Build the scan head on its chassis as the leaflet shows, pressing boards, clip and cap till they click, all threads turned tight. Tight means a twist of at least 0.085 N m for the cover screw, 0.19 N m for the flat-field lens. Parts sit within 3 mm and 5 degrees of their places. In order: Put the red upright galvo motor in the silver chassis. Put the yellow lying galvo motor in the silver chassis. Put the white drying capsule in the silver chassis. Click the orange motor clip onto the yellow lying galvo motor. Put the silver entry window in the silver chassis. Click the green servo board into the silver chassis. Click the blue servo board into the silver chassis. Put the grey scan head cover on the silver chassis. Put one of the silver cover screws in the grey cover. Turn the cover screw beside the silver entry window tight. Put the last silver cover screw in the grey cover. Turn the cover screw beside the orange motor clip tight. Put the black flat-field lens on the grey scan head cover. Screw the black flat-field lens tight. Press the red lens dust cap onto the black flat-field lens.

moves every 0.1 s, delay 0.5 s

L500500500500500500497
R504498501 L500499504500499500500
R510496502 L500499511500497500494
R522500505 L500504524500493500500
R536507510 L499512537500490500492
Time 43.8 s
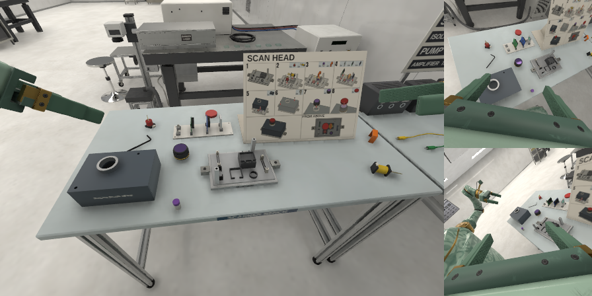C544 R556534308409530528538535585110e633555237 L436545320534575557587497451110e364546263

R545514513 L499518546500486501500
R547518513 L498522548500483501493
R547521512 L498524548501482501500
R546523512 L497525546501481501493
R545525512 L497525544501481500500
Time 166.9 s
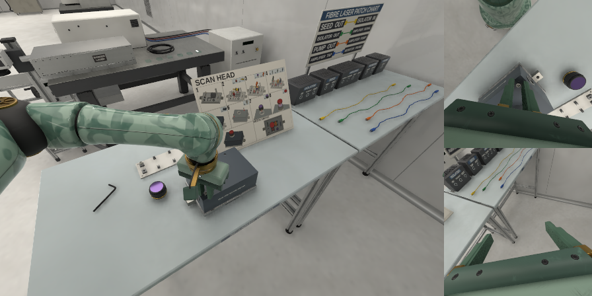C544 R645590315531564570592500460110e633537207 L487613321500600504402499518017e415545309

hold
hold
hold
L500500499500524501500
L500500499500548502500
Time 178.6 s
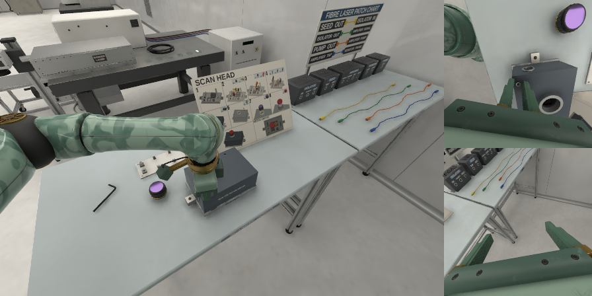C544 R645590315531564570592500460110e633537207 L487613322500600503461497592018e415553309

L499500499500446498500
L499499500500466499500
L500499500499487500482
hold
hold
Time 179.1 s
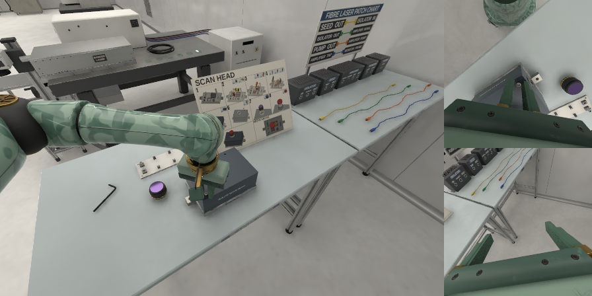C544 R645590316531564570592500460110e633537207 L487614321500600504400499508018e416546310

hold
hold
hold
L500500500500525500500
L500500500500549501500
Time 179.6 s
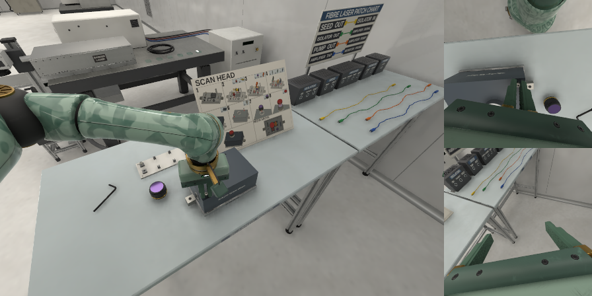C544 R645590316531564570592500460110e633537207 L487613322499600503403500477008e417543310

L500500500500558501500e498516499
L501499500500558501500
L501499500500559501500
L501499500500559502500
L501499500501559502500e500516498
L501499500500559501500
L501499500500559501500
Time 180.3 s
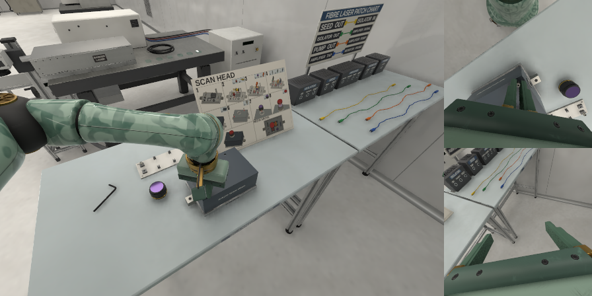C544 R645590315531564570592500460110e633537207 L486613321500600503410499543008e415549309

L501499500500558501500
L501499500500558501500
L501499499500559501500e501516496
L501499499501559501500
L501499499501559501500
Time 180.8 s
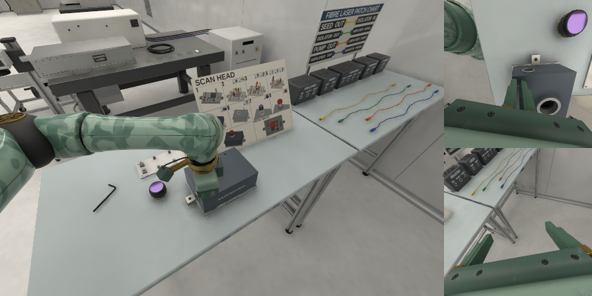C544 R645590315531564570592500460110e633537207 L486613321500600502497498600008e415556308

L501499499500559502500e503516497
L501499499500559502500
L501499499500559501500
L501499499500558501500
L501499499500558502500e505516495
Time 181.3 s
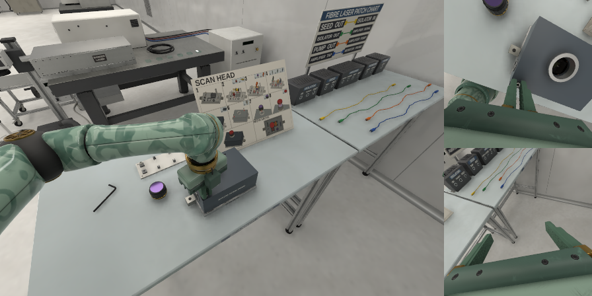C544 R645590316531564570592500460110e633537207 L486614322500600503587499549008e415564306

L501499499500559502500
L501499500500559501500
L501499500500558501500e506516493
L501499500500558502500
L501499500500554502500
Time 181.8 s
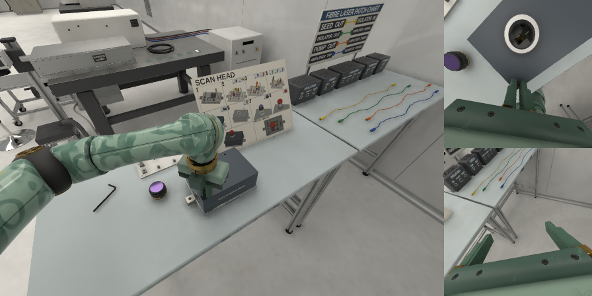C544 R645590315531564570592500460110e633537207 L487613322500600503584502445008e417572304

L500499500500534501500e505511496
L500499500500513500510
L501499500500502500509
hold
L500499500
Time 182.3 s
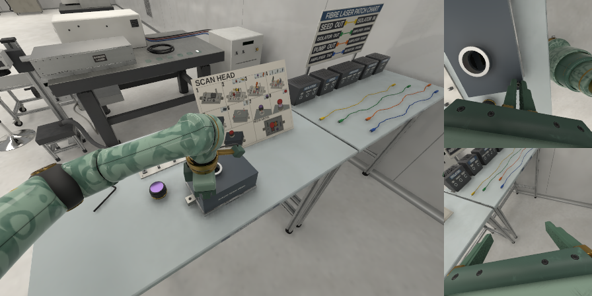C544 R645590316531564570592500460110e633537207 L487614322499600503491503400008e420580301

L499499500500496499500
L499500500501476499500
L500500499501454499500
L500500499500444498500e494485506
L499500500500442498500
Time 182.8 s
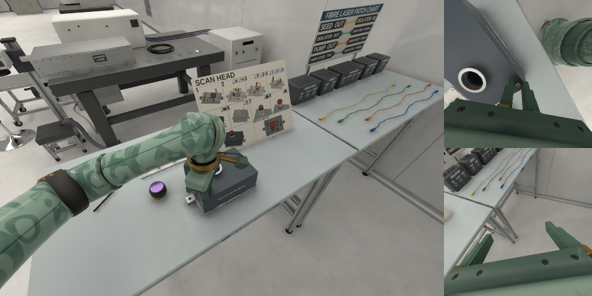C544 R645590315531564570592500460110e633537207 L487613322499600503471502404017e421581301

L499500500500442498500
L500499500500442498500e496487504
L500499499500442498500
L500500499500442498500
L500500500500442498500
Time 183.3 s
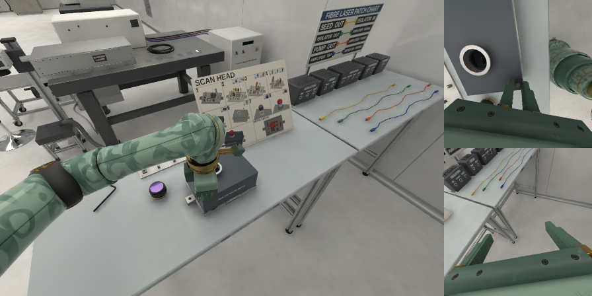C544 R645590315531564570592500460110e633537207 L487614321500600503537503407017e418575303

L499499500500441498500e498487504
L499499500500441498500
L500499499500442498500
L500499499500442499500
L500500499500442499500
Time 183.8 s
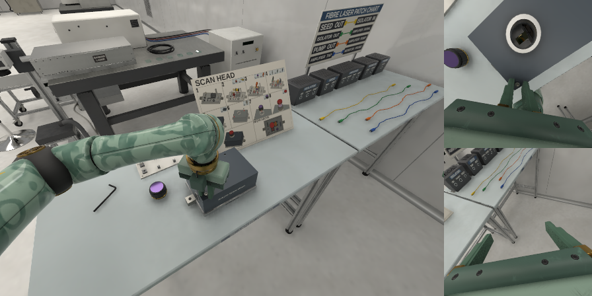C544 R645590316531564570592500460110e633537207 L487614322500600503599500490017e416567306

L500500500500442498500e500489502
L500499500500442498500
L499499500500442498500
L500499499500442498500
L500500499500442498500
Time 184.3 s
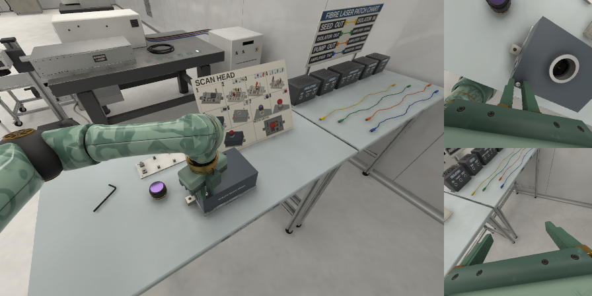C544 R645590316531564570592500460110e633537207 L487614322500600503555498584017e415559308

L500500499500442498500e501489502
L500499500500442498500
L500499500500442498500
L500499500500442498500
L500499499500446498500
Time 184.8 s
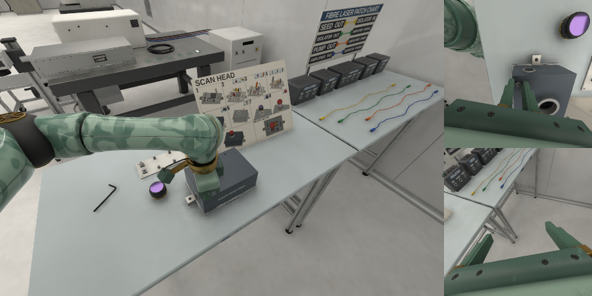C544 R645590316531564570592500460110e633537207 L487614322500600503451497587017e415551309

L499499499500466499500
L499500500500487500483
L500500500
hold
L501500499500501499500
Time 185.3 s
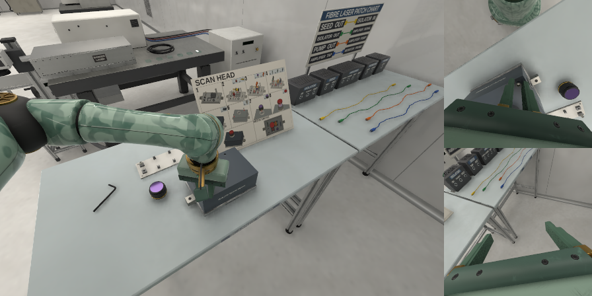C544 R645590315531564570592500460110e633537207 L487613322500600504400500498017e416544310

hold
hold
L500500499500525501500
L501500500499549501500e497515499
L501499500499558501500
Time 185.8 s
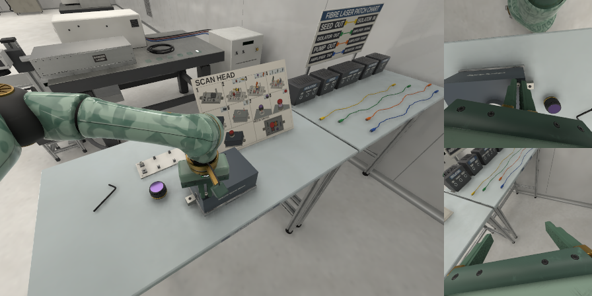C544 R645590315531564570592500460110e633537207 L487613322499600503403500477008e416543310

L501499500500558501500
L501499500500559501500
L501499500500559502500
L501499499500559502500e500517498
L501499499500559501500
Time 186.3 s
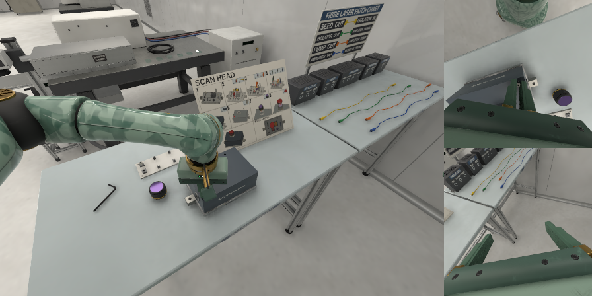C544 R645590315531564570592500460110e633537207 L487613322500600503403499523008e416547309

L501499499500559501500
L501499499500560501500
L501499499500560501500
L501499499500559501500
L501499499500559501500e502516496
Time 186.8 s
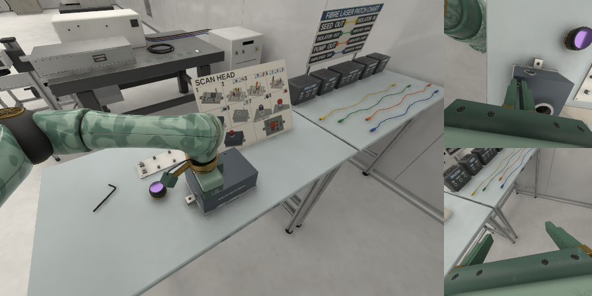C544 R645590315531564570592500460110e633537207 L486613321499600503475497597008e415555308

L501499499500559501500
L501499499500559501500
L501499499500559501500
L501499499500559502500e503517495
L501499499500559502500
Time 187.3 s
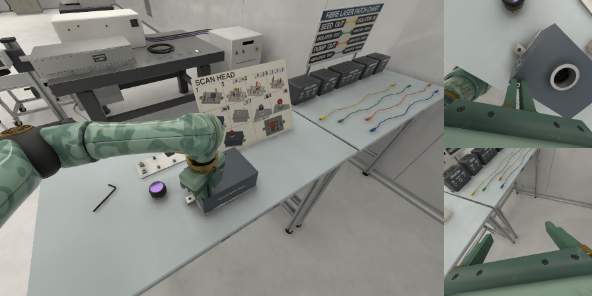C544 R645590315531564570592500460110e633537207 L486613321500600503574498567008e415562307

L501499499500559501500
L501499499500559501500
L501499500500559502500e505517494
L501499500500559502500
L501499500500560501500
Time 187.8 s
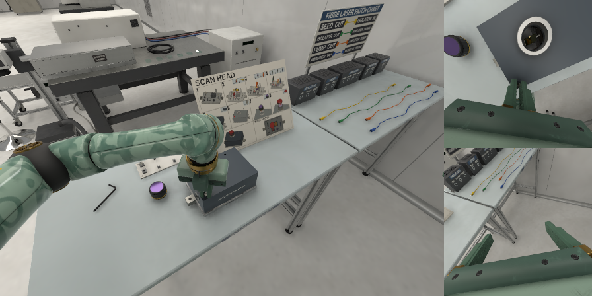C544 R645590315531564570592500460110e633537207 L486614321499600503594502465008e417570305

L501499500500556501500e506516493
L501498500500535501500
L501498500500513500510
hold
L500499500
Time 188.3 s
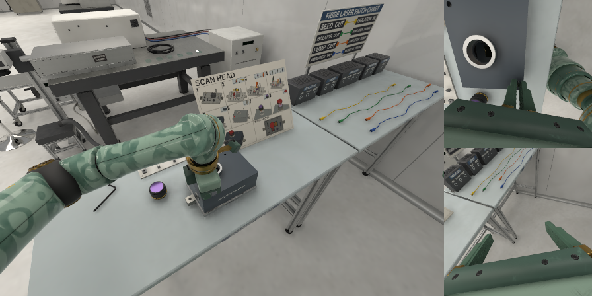C544 R645590316531564570592500460110e633537207 L486614322499600503512503401008e419578302

hold
L499500499500496500500
L500500499500476499500
L500500500500454498500e496489505
L500500500500444498500
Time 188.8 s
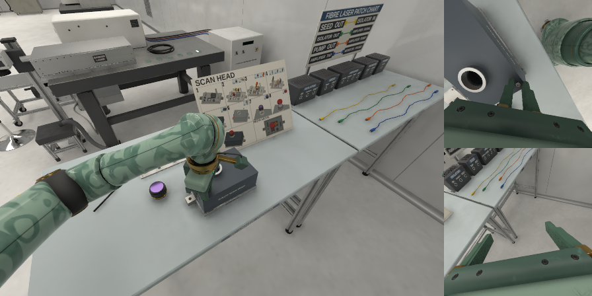C544 R645590316531564570592500460110e633537207 L487614322500600503470503405018e420581301

L500500500500442498500
L500499499500442498500e496486505
L499500499500442499500
L499500500500442498500
L500499500500441498500
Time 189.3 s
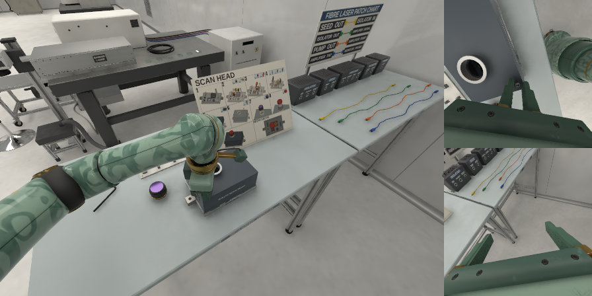C544 R645590316531564570592500460110e633537207 L487614322500600503516503401018e418577303

L500499499500441498500e498487504
L500499500500442499500
L500500500500442498500
L499499500500442498500
L499499499500442498500
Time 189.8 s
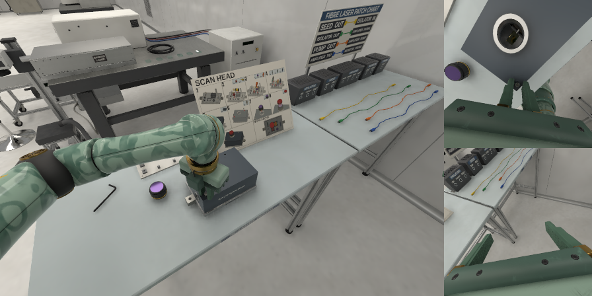C544 R645590316531564570592500460110e633537207 L487614322500600503595501468018e416568305

L500499499500442499500e500489503
L500500499500442499500
L500500500500442498500
L500499500500442498500
L500499499500442498500
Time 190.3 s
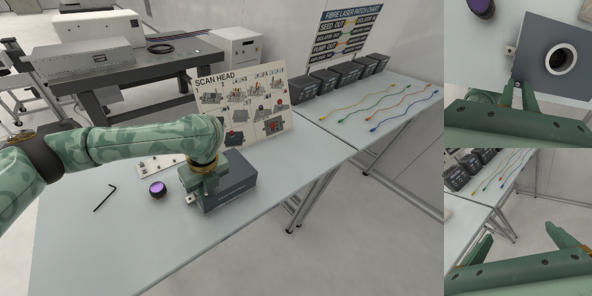C544 R645590316531564570592500460110e633537207 L487614322500600503572498570018e415560307

L500499499500442498500
L500499500500442498500
L500499500500442498500e500490501
L500500500500442498500
L500500499500442498500
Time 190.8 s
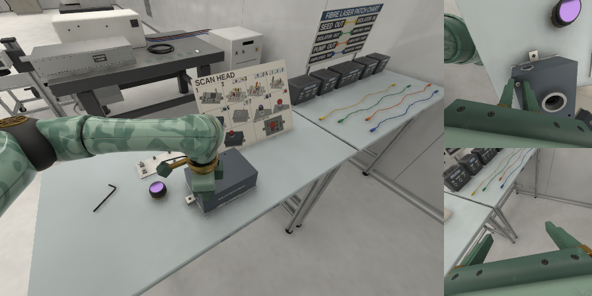C544 R645590316531564570592500460110e633537207 L487614322500600503471497596018e415553309

L500499500500446499500
L499499499500466499500
L499500499500487499482
hold
hold
